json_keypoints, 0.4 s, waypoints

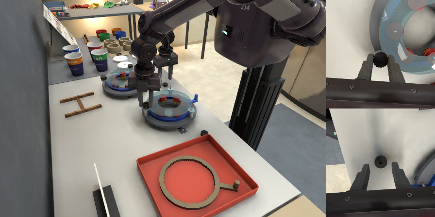R 311 -221 47, 0 0 -100, 100 1 0, 42. L 500 0 84, 0 0 -100, -84 54 0, 26. Base. Camera 714 591 519, -35 -73 -59, -90 43 1
{"right": {"points": [311.1, -221.3, 166.7, 280.3, -221.2, 46.6, 342.0, -220.8, 46.7]}, "left": {"points": [499.2, -0.2, 203.9, 480.1, 12.3, 83.8, 518.9, -12.9, 84.0]}, "base": [0.0, 0.0, 0.000]}

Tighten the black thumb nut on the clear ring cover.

{"right": {"points": [311.0, -221.3, 166.7, 280.2, -221.3, 46.7, 341.9, -220.9, 46.7]}, "left": {"points": [498.3, -0.4, 204.0, 496.7, 14.3, 84.1, 499.8, -14.7, 84.0]}, "base": [-0.1, -0.1, 0.000]}
